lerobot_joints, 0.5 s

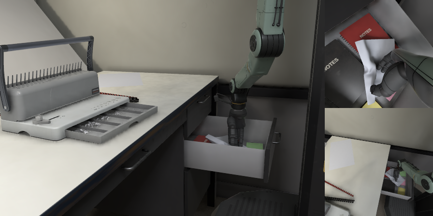R joints 62 -3 62 0 -60 19, 228 -207 52, -10 61 -79, 13 -78 -61, 56, tips 20 18 149, 27 93 150, 5 94 150, -16 94 146. Torso joints 636. Camera -13 1172 619, 37 -89 -27, -92 -38 -3
{"j1.pos": 61.9, "j2.pos": -3.1, "j3.pos": 62.0, "j4.pos": 0.3, "j5.pos": -59.8, "j6.pos": 18.6, "grip.pos": 48, "thumb_x.pos": 19.6, "thumb_y.pos": 18.4, "thumb_z.pos": 148.5, "index_x.pos": 26.8, "index_y.pos": 92.7, "index_z.pos": 150.3, "middle_x.pos": 4.8, "middle_y.pos": 93.8, "middle_z.pos": 149.8, "ring_x.pos": -16.0, "ring_y.pos": 94.3, "ring_z.pos": 145.6, "t1.pos": 636.1}

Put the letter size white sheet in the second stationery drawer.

{"j1.pos": 62.4, "j2.pos": -3.7, "j3.pos": 62.6, "j4.pos": 0.6, "j5.pos": -59.6, "j6.pos": 27.9, "grip.pos": 50, "thumb_x.pos": 19.7, "thumb_y.pos": 18.9, "thumb_z.pos": 148.1, "index_x.pos": 27.7, "index_y.pos": 97.5, "index_z.pos": 150.1, "middle_x.pos": 4.7, "middle_y.pos": 93.8, "middle_z.pos": 149.8, "ring_x.pos": -16.0, "ring_y.pos": 94.4, "ring_z.pos": 145.6, "t1.pos": 636.0}
